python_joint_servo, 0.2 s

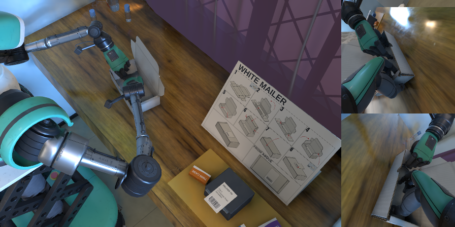R joints 55 53 -68 114 56 -46 -15, 476 -91 16, 24 -7 -97, 36 93 2, 43, tips 8 7 123, 14 88 125, 6 44 73, -10 40 65, -21 40 58. L joints 43 23 -39 92 64 -78 -71, 513 40 18, 28 0 -96, 23 97 6, 11, tips 15 -28 123, 16 -61 123, 6 -49 68, -10 -42 58, -22 -41 53. Torso joints 209. Base. Camera -26 -786 1185, 39 39 -84, 70 -71 0
right.servo_j([0.956, 0.927, -1.191, 1.984, 0.971, -0.798, -0.258])
right.gripper.move(0.043)
right.move_thumb(0.008, 0.007, 0.123)
right.move_index(0.014, 0.088, 0.125)
right.move_middle(0.006, 0.044, 0.073)
right.move_ring(-0.010, 0.040, 0.065)
right.move_little(-0.021, 0.040, 0.058)
left.servo_j([0.755, 0.408, -0.679, 1.598, 1.117, -1.360, -1.246])
left.gripper.move(0.011)
left.move_thumb(0.015, -0.028, 0.123)
left.move_index(0.016, -0.061, 0.123)
left.move_middle(0.006, -0.049, 0.068)
left.move_ring(-0.010, -0.042, 0.058)
left.move_little(-0.022, -0.041, 0.053)
torso.move(0.209)
base.move(0.000, 0.000, 0.000)

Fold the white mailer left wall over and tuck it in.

right.servo_j([0.935, 0.928, -1.202, 1.952, 0.987, -0.760, -0.285])
right.gripper.move(0.042)
right.move_thumb(0.015, 0.007, 0.124)
right.move_index(0.015, 0.086, 0.126)
right.move_little(-0.021, 0.040, 0.057)
left.servo_j([0.756, 0.415, -0.655, 1.595, 1.153, -1.365, -1.266])
left.gripper.move(0.000)
left.move_thumb(0.020, -0.069, 0.103)
left.move_index(0.023, -0.028, 0.106)
left.move_middle(0.006, -0.047, 0.067)
left.move_ring(-0.010, -0.042, 0.057)
left.move_little(-0.022, -0.042, 0.051)
